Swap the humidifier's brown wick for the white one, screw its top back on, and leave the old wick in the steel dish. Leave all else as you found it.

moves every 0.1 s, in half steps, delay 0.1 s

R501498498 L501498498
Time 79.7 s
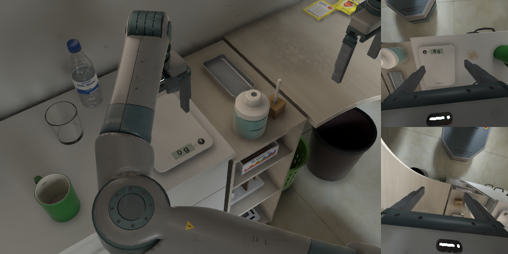C553 R597675426500600500420500440128e676620456 L476680389500600500420500440128e474625305

B504500502
B513500509
B525499518
B536499525
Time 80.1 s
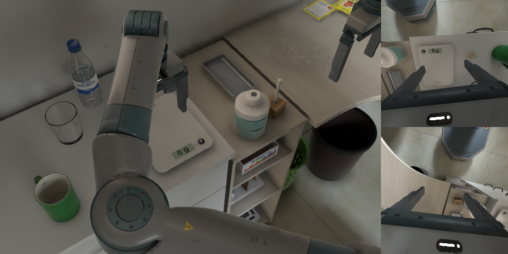C553 R594675428500600500421500439128e673620458 L473679389500600500421500439128e473625305

L498504503 B544499530
B548499532
B547499533
B543500530
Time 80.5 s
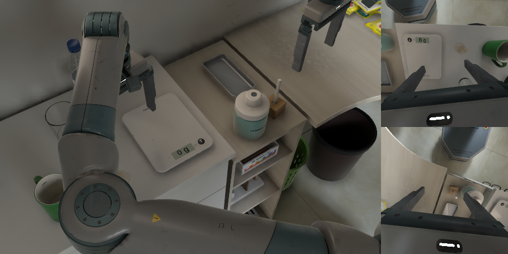C553 R571676440500600500426500432128e649621475 L454681390500600500427500432128e463625306

B535500525
B525500517
B512500509
hold
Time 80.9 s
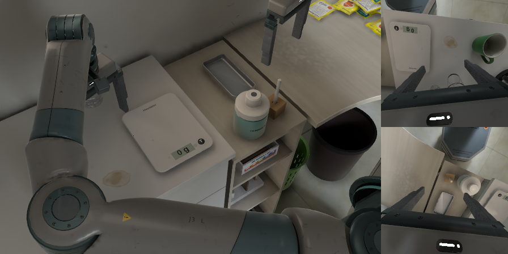C553 R553676446501600500431500428128e627620488 L440681389500600500431500427128e454625305

hold
hold
hold
hold
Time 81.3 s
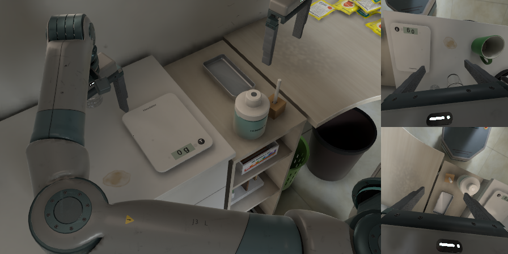C553 R554675445500600500431500427128e626620488 L441680388500600500431500427128e453625304

hold
hold
hold
hold
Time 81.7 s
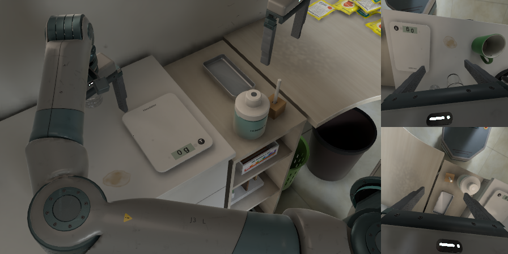C553 R554675446500600500431500427128e626620488 L441680388500600500431500427128e453625305

hold
R497506498492504497500 L515498503500510500500
R492516497484508492500 L530498509500524500497
R485528494471514485500 L554498517500542500500
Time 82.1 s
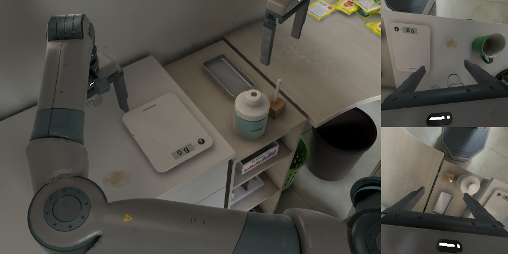C553 R553676445501600497430499428128e626621488 L442680388500600500429500429128e453625305

R478540493463520480500 L572500525500558500495
R471548490454524476500 L597500532500578500500
R466552489448528474500 L615500537500592500497e506498545
R463552490444530472500 L627500541500602500500e508498556
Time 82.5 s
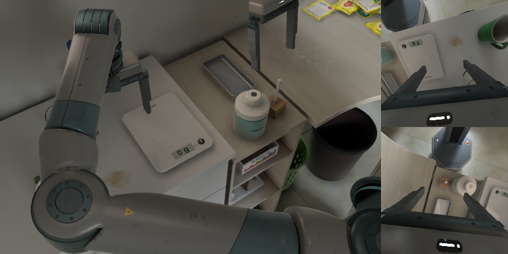C553 R549683444512596473422493438128e622628489 L455680393500600500408500461119e453626308

R462552489443530471500 L631500543500604500500e511498566
R462552489443530471500 L632500544500606500500e514500572
R460554487443530471492 L632500544499606497500
R461558483443532471500 L633500542499606497500
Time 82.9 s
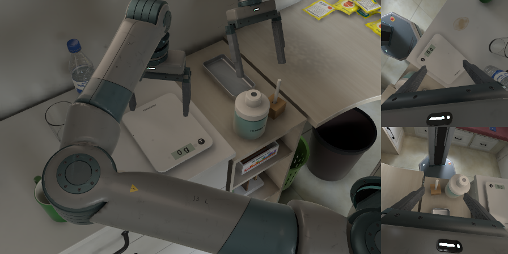C553 R542692442521577439410490457128e614642489 L477681401499600500403499524119e455625318

R461560479444530472484 L633500542499606497497
R466560475450528473500 L633500542501606498500
R471556475455524477497e470584477 L631500543500608500500e535504598
R479544478466520482500 L631500543500608500500e543502600
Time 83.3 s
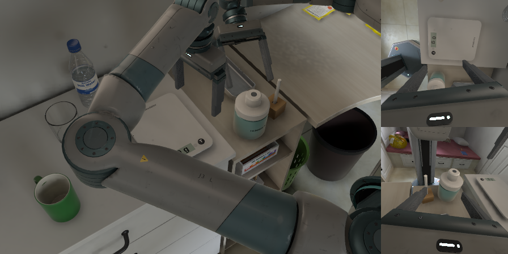C553 R535703439519549415403496476109e608659486 L500681409500600500437500578116e459626334

R487532484476514489500 L629502542500606500500e548506600
R492516490487508494500 L623510540501604498500e548516593
L610516534501600498500
L589524526501590498500
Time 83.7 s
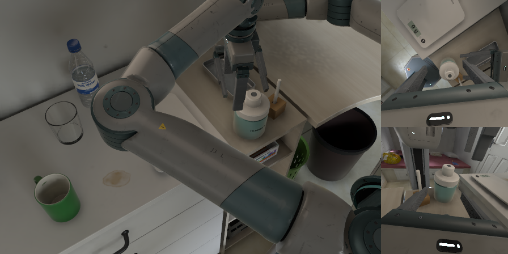C553 R533709437515534407401500484109e605669483 L522682417499600500497500600116e467626351

L567526519501576498500
L544524513501556498500
L529518507500538500500
L515510503500520500500
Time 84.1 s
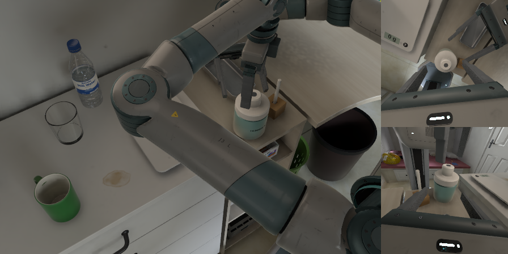C553 R533709437515534407401500485109e605669483 L534687421500600500540500592116e474631362

L507504500
hold
hold
hold
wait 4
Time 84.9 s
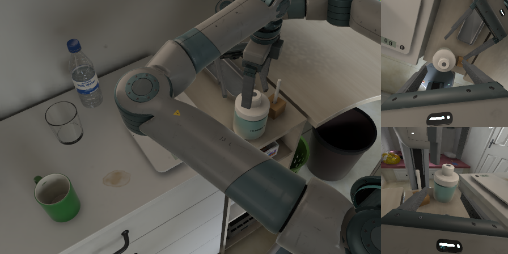C553 R533709437514534407401500485109e605669483 L535688421500600500546500589116e475632364

R501496496 L499496494
hold
R501496496
L501498496
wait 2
R503506478 L501524498
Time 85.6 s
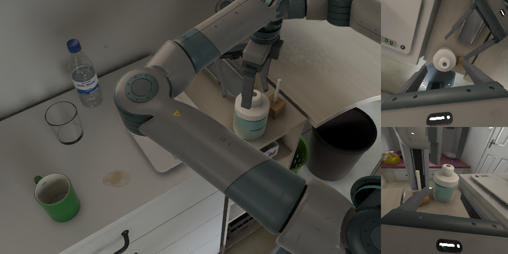C553 R533708437515534407401500485109e605669483 L535688421500600500545500589116e475632363

R508514457 L502552497
R511522435 L502574497
R512524426 L502576497501500498490
R511524423 L499566497
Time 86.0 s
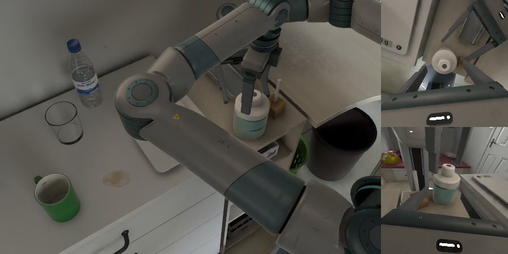C553 R534711431515535407401500485109e607671483 L535695421500600500546500589116e474636363

R511522430 L499550497
R511520442 L499528497
R509516455
R505508472e497504498 L501502498
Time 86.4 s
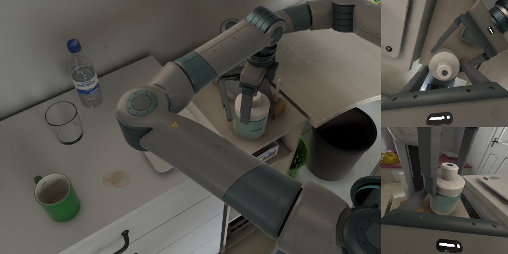C553 R536715419515534407401500484109e609675483 L535705421500600500545500589106e473643363

hold
hold
hold
hold
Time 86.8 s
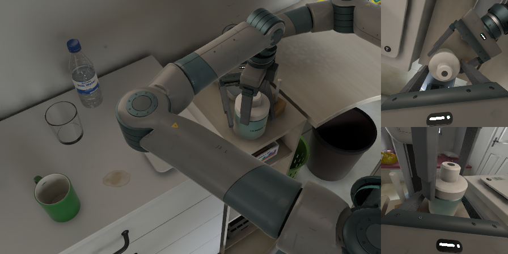C553 R536716415515534407401500485109e610675483 L535705421500600500545500589106e473644363

R501498498500500500460 L501498498500500500460
R501498498500500500460 L501498498500500500460
R501498498500500500460 L501498498500500500460
R501498498500500500490 L499498497500500500490
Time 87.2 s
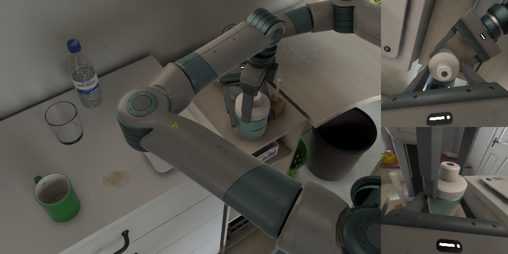C553 R536716416514534407401500485093e610675483 L535705421501600500545500589093e474644363

R501498498500500500490 L499498497500500500490
R501498498500500500490 L499498497500500500490
hold
hold
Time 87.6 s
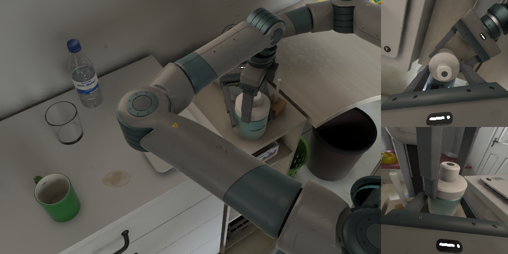C553 R536716416514534407401500485093e610675483 L535705421501600500546500589093e474644363

hold
hold
L499498497500488500500e502494501
L501498496500474500500
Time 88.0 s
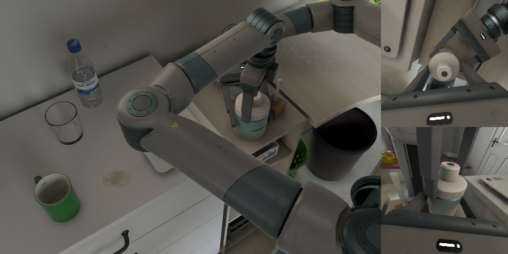C553 R536716416514534407401500485093e610675482 L535705421501600500545500589093e474644363

L499498497500450500500
L498498496499426502500
L498498496499402502500
L498496496499384502500
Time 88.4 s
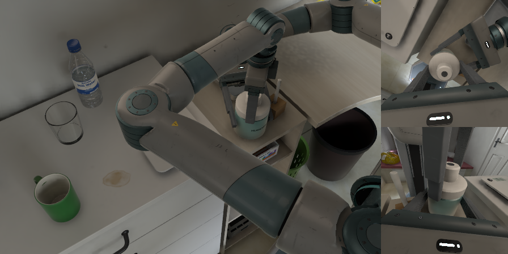C553 R536716416517534407402500482093e608675482 L536705421501600500519500598093e473643363

L498496496499374502500
L498496496499372502500e500492500
L499496497499372502500
L501498496499372502500
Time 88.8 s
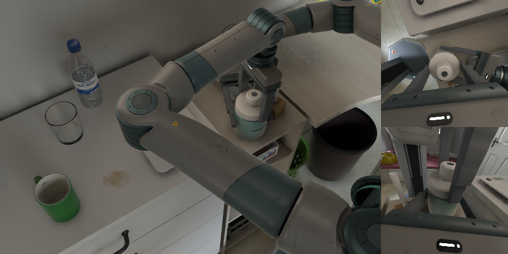C553 R536716415515534407401500485093e610675482 L535705421500600500447500585093e473642363

L501498496500372500500
L501498496500374500500
L501498496498374499500e502492501
L501498496498374499500
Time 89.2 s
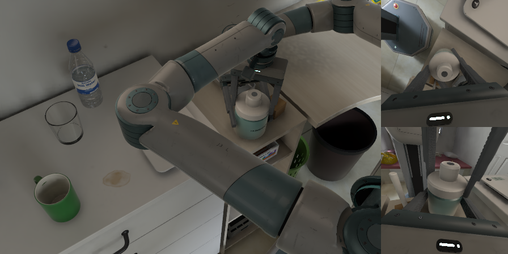C553 R536716415515534407401500484093e610675482 L535705421500600501403500524093e473641363

L501498496498374499500
L501498496498374499500
L501498496498374499500
L501498496500374500500
